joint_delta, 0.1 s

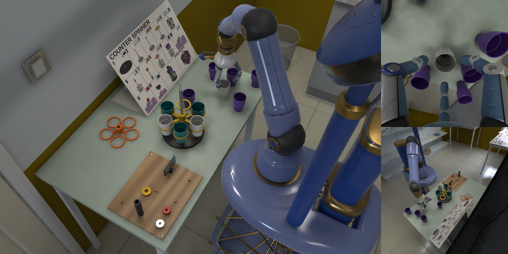R joints 24 28 -19 108 12 47 44, 402 -278 104, 0 0 -100, -6 -100 0, 70, tips 0 -43 146, 37 22 146, -37 22 146. Torso joints 529. Base. Camera -34 688 1156, 32 -52 -79, -86 -50 -2

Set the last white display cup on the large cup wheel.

R501509502504504487498495t500504500i496498500m504498500 B500500500
